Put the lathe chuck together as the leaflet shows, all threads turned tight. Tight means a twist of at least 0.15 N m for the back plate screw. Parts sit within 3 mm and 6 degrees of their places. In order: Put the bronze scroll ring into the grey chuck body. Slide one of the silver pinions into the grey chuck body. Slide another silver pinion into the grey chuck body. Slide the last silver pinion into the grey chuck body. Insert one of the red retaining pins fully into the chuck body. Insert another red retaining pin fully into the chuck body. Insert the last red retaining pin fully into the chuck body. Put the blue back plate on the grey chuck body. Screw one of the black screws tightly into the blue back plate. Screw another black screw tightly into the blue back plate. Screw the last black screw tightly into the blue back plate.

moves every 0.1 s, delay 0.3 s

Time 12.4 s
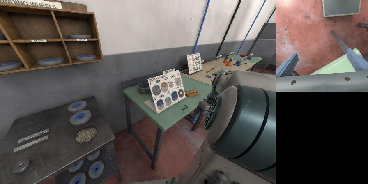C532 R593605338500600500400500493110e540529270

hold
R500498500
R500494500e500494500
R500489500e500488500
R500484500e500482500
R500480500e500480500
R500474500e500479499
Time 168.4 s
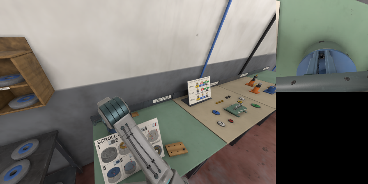C532 R441677375499600500437500578012e479567315

R501500500500560500500
R501500500500559499500
R501500500500556499500
R501500500500544500500
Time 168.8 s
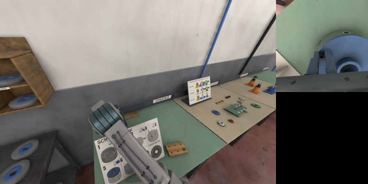C532 R441677375499600500519500598012e473569309

R501500500501530500500
R501500500500515499500e493505494
hold
R501500500500500500500
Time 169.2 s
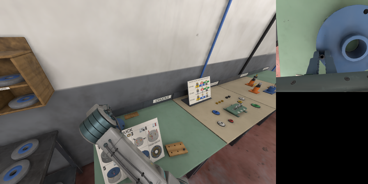C532 R441677375499600500583501556012e467572304

hold
hold
R501500499500500500510
R501500499500500500509
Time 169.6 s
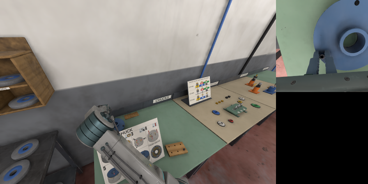C532 R441677375500600500589500545012e466573303

hold
hold
R500500500500498500500
R500500500500491500500
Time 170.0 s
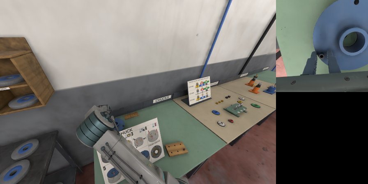C532 R441677375500600500589500545021e466573303

R500500500500480500500
R500500501500463500500
R500499501500450500500
R500499500500443500500
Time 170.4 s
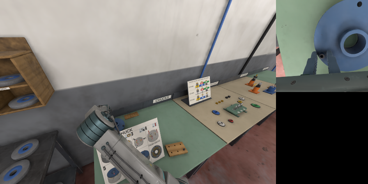C532 R441677375500600500585500553021e466573303

R501500499500440500500
R501500500500439500500
R500499500500440500500
R500500500500440500500
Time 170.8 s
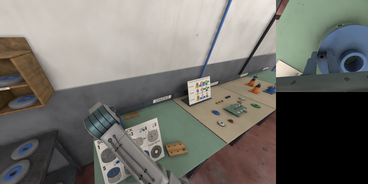C532 R441677375500600500528500596021e471570307

R500500500500439500500
R500500500500439500500
R500499500500440500500
R500499500500440500500
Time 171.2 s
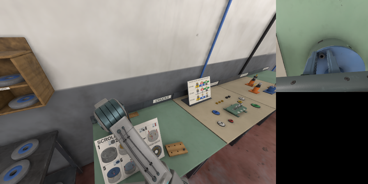C532 R441677375500600501435499576021e479567314

R500500500500440500500
R500500500500440500500
R501500500500440499500
R501500500500440499500
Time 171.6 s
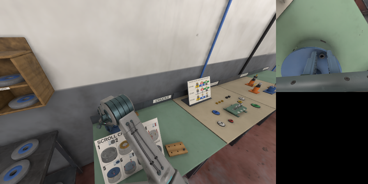C532 R441677375500600501400500498021e485565320

R500500500499440500500
R500500500499439500500
R500500500500439500500
R500500499500440500500
